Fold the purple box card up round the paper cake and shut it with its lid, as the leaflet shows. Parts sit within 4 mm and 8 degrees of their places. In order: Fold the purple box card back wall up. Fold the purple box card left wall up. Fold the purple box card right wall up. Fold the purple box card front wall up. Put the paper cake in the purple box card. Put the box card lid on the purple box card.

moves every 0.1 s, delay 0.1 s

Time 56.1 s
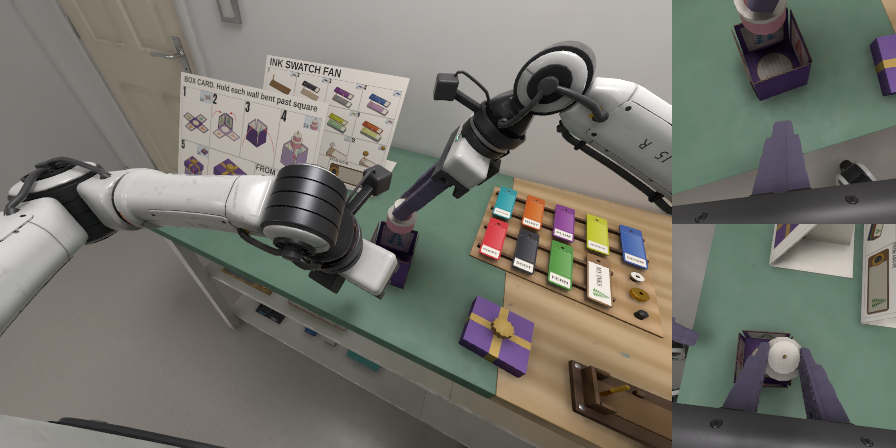C547 R528585337460590521545499590036e606547274 L511600310528591530581495441000e421553309

R495503490499496500500
hold
R499500499
hold
R500501500
R500505500
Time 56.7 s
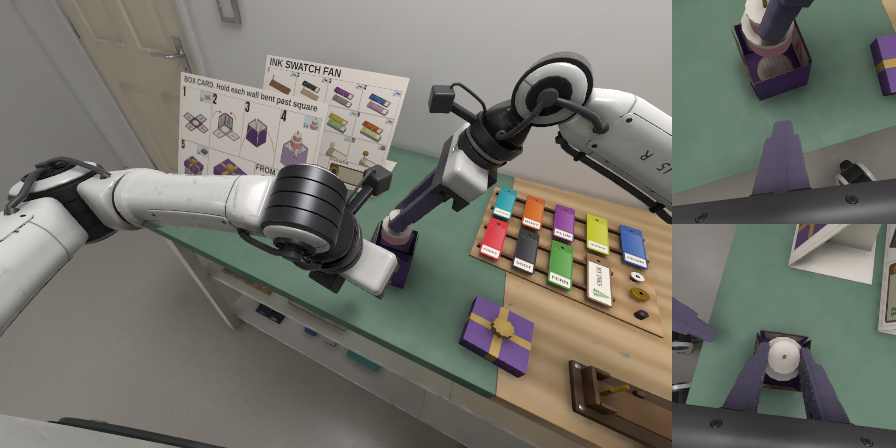C547 R526586333459590518540500592036e607548273 L511600310528591530581495441000e421553309

R500511500
R500519501
R500526501
R501532500
R500534500
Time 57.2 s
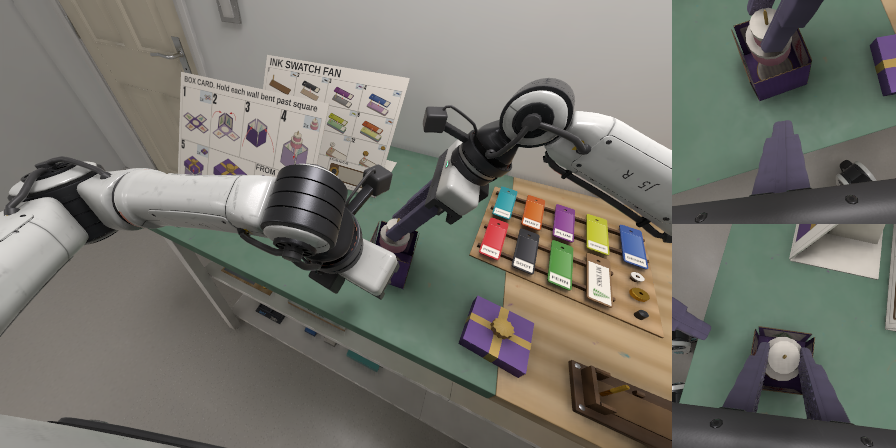C547 R526594334459590518540500592036e607552272 L511600310528591530581495441000e421553309

R500533500
R500529500
R500522500
R500516500
R500510500
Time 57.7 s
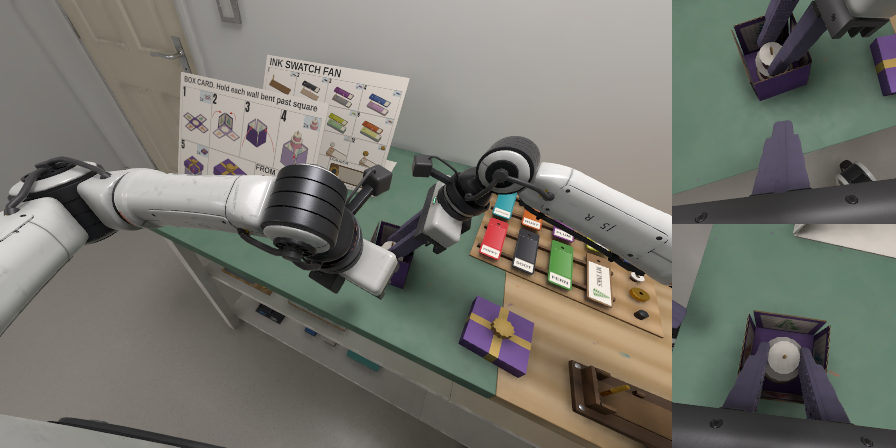C547 R526610334459590518540500592036e607559269 L511600310528591530581495441000e421553309

R500505500500500500508
hold
hold
hold
R500500500
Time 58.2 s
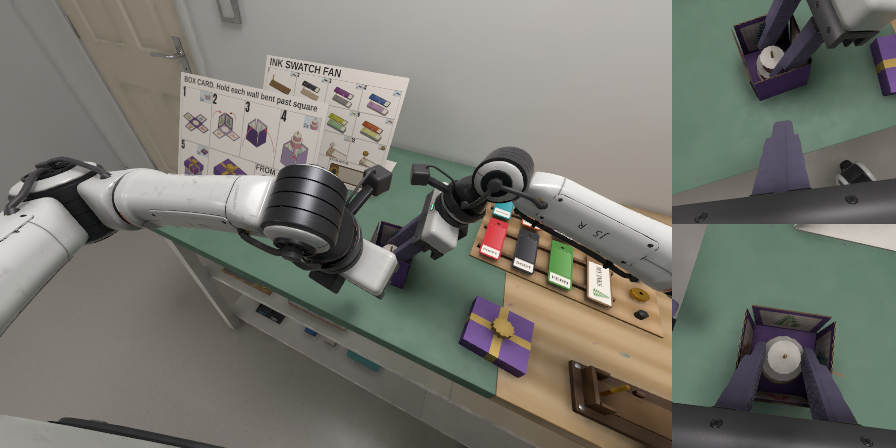C547 R526613334459590518540500592044e607561269 L511600310528591530581495441000e421553309

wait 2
R500494500 L492503499500500501500
R500486500 L482508497500501502500
R500476500 L470513496500501503500
R500470500500500500506 L463516494500501503500
R503467498500502500500 L468514495500501503500
